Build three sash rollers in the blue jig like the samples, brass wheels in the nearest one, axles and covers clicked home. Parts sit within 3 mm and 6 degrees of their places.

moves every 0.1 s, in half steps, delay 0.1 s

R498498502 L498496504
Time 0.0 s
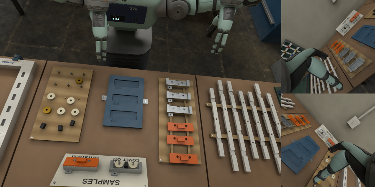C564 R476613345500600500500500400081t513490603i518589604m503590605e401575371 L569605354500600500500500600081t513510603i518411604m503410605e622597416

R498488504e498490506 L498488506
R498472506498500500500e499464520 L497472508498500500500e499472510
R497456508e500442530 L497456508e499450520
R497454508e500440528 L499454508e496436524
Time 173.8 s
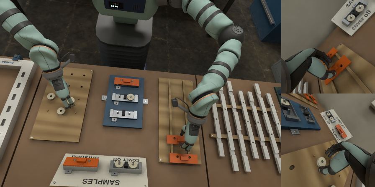C564 R440661317500600500534500406042t513512604i520566605m505567605e386578382 L552659278500600500504500600025t513479604i520442605m505442605e593610365

R500506504t500506500i500495500m501495500
R500514504
R500516504i500495500m500495500
R500514504t500505500i500495500m500495500
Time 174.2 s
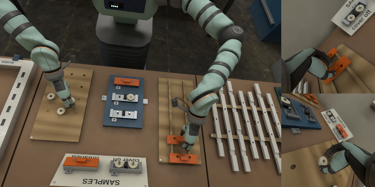C564 R440663317500600500534500406035t513515605i520563605m506563605e386579381 L552659278500600500504500600025t513479604i520442605m505442605e593610365

R500508502t500504500i500495500m500495500
R500504502t500504500i500495500m500495500
Rt500504500i500495500m500495500
Rt500499500i500495500m500500499
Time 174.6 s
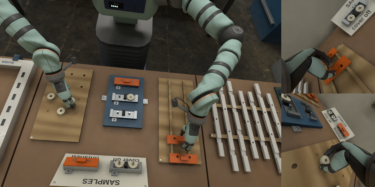C564 R440665317501600500534500406026t513520605i520557605m505558605e385581381 L552659278500600500504500600025t513479604i520442605m505442605e593610365

Rt500503499i499498499m500498499
Rt501508498i499498499m500497499
Rt501513497i499496499m500495499
R500490502i499496499
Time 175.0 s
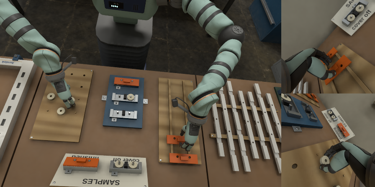C564 R440665317500600500534500406025t513519604i520556605m505557605e385581381 L553659278500600500504500600025t513479604i520442605m505442605e593610365

R502478502i499495499
R514462504m500494498
R534454507
R562464511
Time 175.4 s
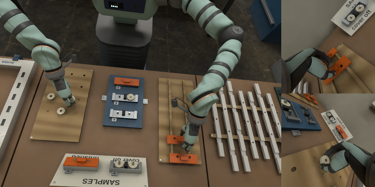C564 R441661317501600500534500406023t513521604i520556605m506557605e386578381 L552659278500600500504500600025t513479604i520442605m505442605e593610365

R584480514
R594490514e565490460
R596496514e569492460
R596498516e573496462
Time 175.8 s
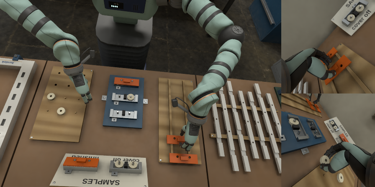C564 R460657319500600500534500406023t513521604i520556605m506557605e396574376 L552659278500600500504500600025t513479604i520442605m505442605e593610365

R596496516
R592498516
R588496514
R570500512
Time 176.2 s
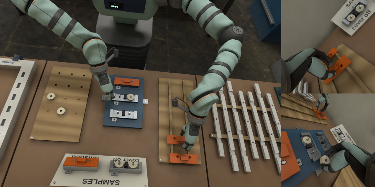C564 R481657322500600500534500406023t513521604i520556605m506557605e412573369 L553659278500600500504500600025t513479604i520442605m505442605e593610365

R548502511
R524500507
R506498504
hold
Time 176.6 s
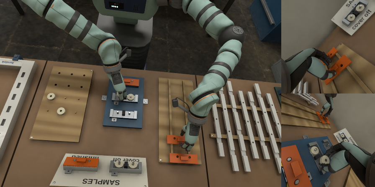C564 R491657324500600500534500406023t513521604i520556605m506557605e422574366 L553659278500600500504500600025t513479604i520442605m505442605e593610365

hold
hold
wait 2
R496496502
hold
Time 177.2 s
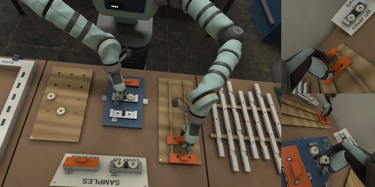C564 R491657324500600500534500406023t513521604i520556605m506557605e422574366 L553659278500600500504500600025t513479604i520442605m505442605e593610365

hold
hold
hold
R498498502
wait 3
R498502504
R496506504498500500500
R496506504
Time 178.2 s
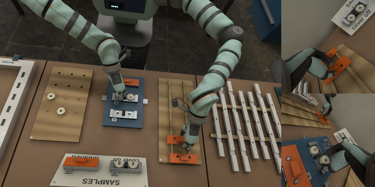C564 R490657324500600500534500406023t513521604i520556605m506557605e421574366 L553659278500600500504500600025t513479604i520442605m505442605e593610365

R498504502
R498504502
R498504502
R498504502
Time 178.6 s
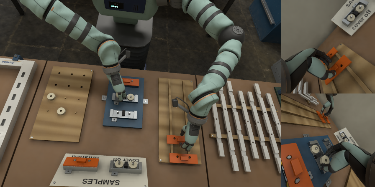C564 R490659324500600499534499406023t513521604i520556605m506557605e421575365 L553659278500600500504500600025t513479604i520442605m505442605e593610365

R498502504
R498500504
hold
hold
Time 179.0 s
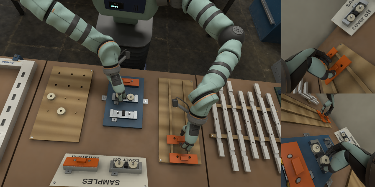C564 R490661324500600499534499406023t513521604i520556605m506557605e421576365 L553659278500600500504500600025t513479604i520442605m505442605e593610365

R500498502t500508499i500496499m499496499 L498504504t500499500i500501500m500502500
R498500502t500503500i500499500m500499500 L500510504500502500500t500496500i500503500m500505500
Rt500499500i500501500m500501500 L500512504
R498496502t500499500i500502500 L498510504m500505500
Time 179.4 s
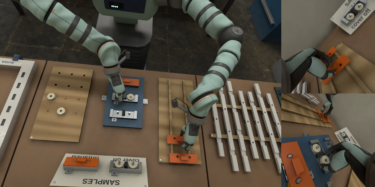C564 R490661324500600499534499406024t513520605i520557606m505557605e421577365 L553661278500600500505500600021t513477604i520444605m505444605e593611365

R500490502t500498500i500502500m500502500 L498506504t500497501i500503501m500505500
R498482502t500498500i500503500m500503500 L498502502
R498478504t500494500i500507500m500506500 Lt500497500i500504500m500502500
R498478504t500494500i500508500m500507500e504486506 Li500502499m500502499
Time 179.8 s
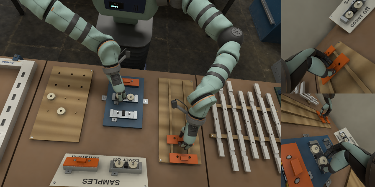C564 R490659324500600499534499406029t512518605i520560606m505560605e421576365 L553662278500600500505500600015t513475605i520446606m505449605e593612365

R498484502 Lt500492498i500503499m500504499
Lt501488496i499504498m500506497
Lt501487496i499505499m499507498
Lm499507497
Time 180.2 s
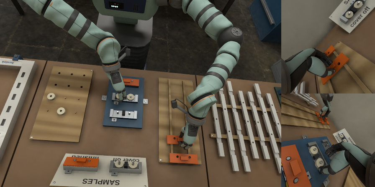C564 R490657324500600499534499406041t512513605i520567606m505566606e421573366 L553663278500600500505500600010t513472604i520449604m506450605e593612365

R494498502 L498494504m499507497
R474498493500498500500 L498486504i500505498
R448496485500496500500 L496476504
R419496476500492500500 L480462516
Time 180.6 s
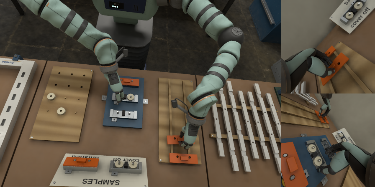C564 R488657323500600499535499406041t512513605i520567606m505566606e419573367 L553662278500600500505500600010t513472604i519449605m505451605e593611365

R399496472500490500500 L461452531
R391496469500490500500e425510526 L439462551
R391496467500490500500e433510528 L420482564
R393498467500490500500e441510529 L412494568
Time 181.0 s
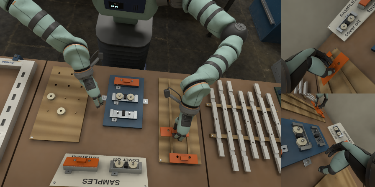C564 R468656317500600500541500409041t512513605i520567606m505566606e403575372 L545654284500600500505500600010t513472604i520450604m505451605e594607366

R395500468500488500500 L412498570
R395500468500488500500 L412498570
R399504470498490502500 L412496570
R422516478498492502500 L410496570
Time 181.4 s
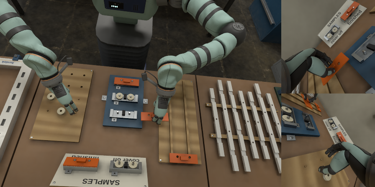C564 R442657308501600500549499413041t512513605i520567606m505566606e389578379 L523654301500600500505500600010t513472604i520450604m505451605e590605363

R450524487500494502500 L412496570
R476516495 L414498568502498500500
R496504500 L418500566
L435506554
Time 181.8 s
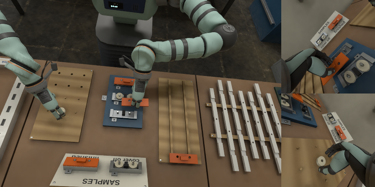C564 R432661305501600500552500415041t512513605i520567606m505566606e383585381 L504654315500600500504500600010t513472604i520450604m505451605e580603358

L455510539
L477508521
hold
hold
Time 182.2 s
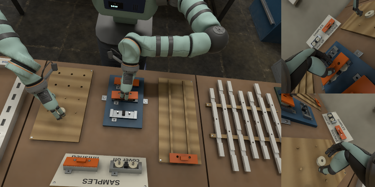C564 R432661305500600500552500415041t512513605i520567606m505566606e383585380 L495656322500600500504500600010t513472604i520450604m505451605e571603354

hold
hold
L502496502
R504496504 L506496500
R506496504
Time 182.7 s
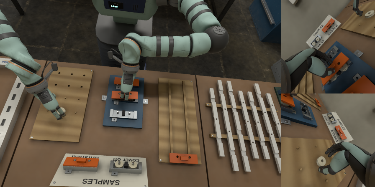C564 R432661305500600500552500415041t512513605i520567606m505566606e383585380 L496656322500600500504500600010t513472604i520450604m505451605e571603354

hold
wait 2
Lt499488496
hold
hold
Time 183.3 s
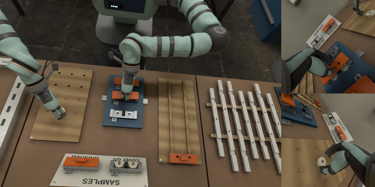C564 R433661305500600500552500415041t512513605i520567606m505566606e384585380 L496656322500600500504500600010t513472604i520450604m505451605e571603355

L500502502500506500500
L500508502500512500500
L500506502500510502500
L500504502
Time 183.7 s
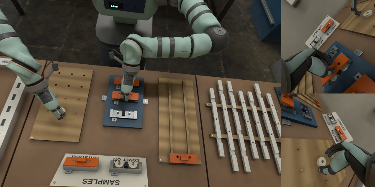C564 R432661305500600500552500415041t512513605i520567606m505566606e384585380 L496657322500600500508500600009t512472604i520450604m505450605e572605355

L502504502
L502506504
hold
L500500502
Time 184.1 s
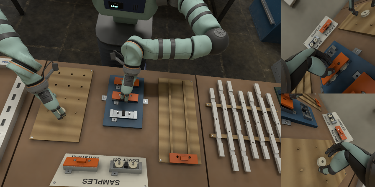C564 R433661305500600500552500415041t512513605i520567606m505566606e384585380 L496659322499600501510500600009t513472604i520450604m505451605e573606355

hold
hold
L502500502
L502506502
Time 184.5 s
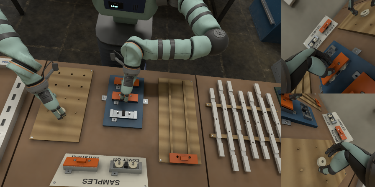C564 R433661305500600500552500415041t512513605i520567606m505566606e384585380 L496659322499600501510499600010t512472604i520450604m505451605e573606355

L502510500
L502516500t501489496
L504520498
L504524498
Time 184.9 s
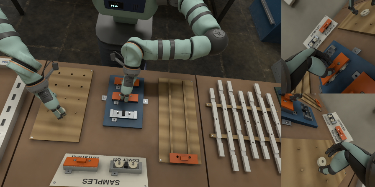C564 R433661306500600500552500415041t512513605i520567606m505566606e384585380 L496660322499600500510500600009t512472604i520450604m505451605e573607355

L504526498
hold
hold
R502506496t500505500i500497500m500497500 L502510502t501490498i499503500m500504499
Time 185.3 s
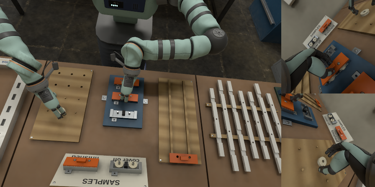C564 R433661306500600500552500415041t512513605i520567606m505566606e384585380 L496660322499600500510500599010t513473603i520450604m505451604e573608355

R502514498t500507500i500495500m500495500 L502500504t500497500i500501500m500501500e498490500
R500514500i500495500m500494500 L502496504t500501500i500499500m500499500
R500510504t500505500i500494500m500495500 L502496504t500501500i500498500
R502506506t500505500i500494500m500494500 L502490504t500502500i500497500m500498500
